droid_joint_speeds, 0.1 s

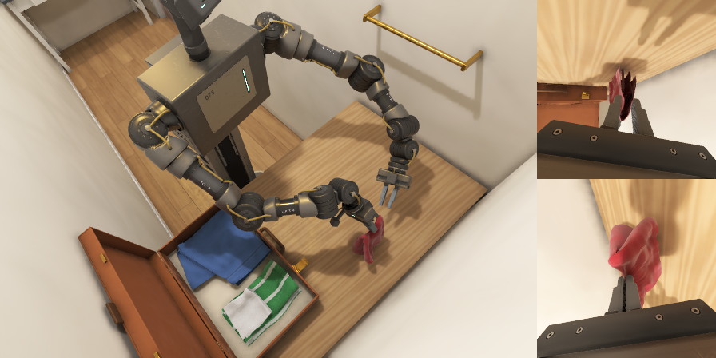R joints 52 -3 -54 64 -34 -68 3, 690 40 927, 61 8 -79, -79 12 -60, 2. L joints 62 31 -83 56 -31 30 29, 674 161 901, 27 -81 -52, 96 17 23, 19. Torso joints 824. Base. Camera 749 -359 1927, -41 28 -87, 74 66 -14

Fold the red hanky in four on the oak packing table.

[-0.11, 0.08, -0.11, 0.16, 0.07, -0.03, 0.05, 1.00, 0.00, 0.00, 0.00, -0.01, 0.00, 0.01, 0.00, 0.83, 0.000, 0.000, 0.000, 0.00]
